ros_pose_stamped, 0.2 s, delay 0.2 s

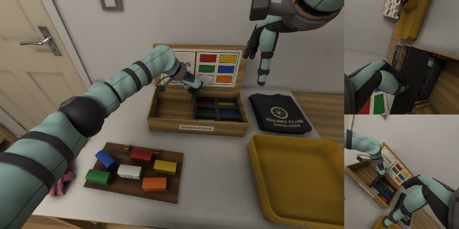R 467 -132 390, 0 0 -100, 100 0 0, 81, tips 13 -10 103, 18 89 104, 3 90 105. L 671 -29 151, 41 -9 -91, 15 99 -3, 0, tips 12 -33 104, 14 -45 105, 1 -43 104. Base. Head 5 38. Camera 160 7 563, 68 7 -73, 9 -100 -1
right_pose: {position: {x: 0.4674, y: -0.1321, z: 0.3905}, orientation: {x: -0.707, y: -0.707, z: 0.001, w: 0.001}}
right_gripper: {position: 0.0806}
right_thumb: {thumb_x: 0.0126, thumb_y: -0.0103, thumb_z: 0.1033}
right_index: {index_x: 0.0178, index_y: 0.0890, index_z: 0.1043}
right_middle: {middle_x: 0.0034, middle_y: 0.0896, middle_z: 0.1053}
left_pose: {position: {x: 0.6705, y: -0.0294, z: 0.1515}, orientation: {x: 0.070, y: 0.974, z: -0.031, w: 0.212}}
left_gripper: {position: 0.0000}
left_thumb: {thumb_x: 0.0121, thumb_y: -0.0329, thumb_z: 0.1039}
left_index: {index_x: 0.0138, index_y: -0.0454, index_z: 0.1047}
left_middle: {middle_x: 0.0013, middle_y: -0.0425, middle_z: 0.1040}
base: {forward: 0.0000, left: 0.0000, turn_left: 0.000}
head: {pan: 0.088, tilt: 0.664}

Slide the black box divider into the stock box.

right_pose: {position: {x: 0.4676, y: -0.1321, z: 0.3903}, orientation: {x: -0.707, y: -0.707, z: 0.001, w: 0.001}}
left_pose: {position: {x: 0.6693, y: -0.0294, z: 0.1610}, orientation: {x: 0.078, y: 0.974, z: -0.029, w: 0.209}}
left_gripper: {position: 0.0003}
left_thumb: {thumb_x: 0.0116, thumb_y: -0.0548, thumb_z: 0.0939}
left_index: {index_x: 0.0163, index_y: -0.0292, index_z: 0.0972}
left_middle: {middle_x: 0.0040, middle_y: -0.0359, middle_z: 0.1008}
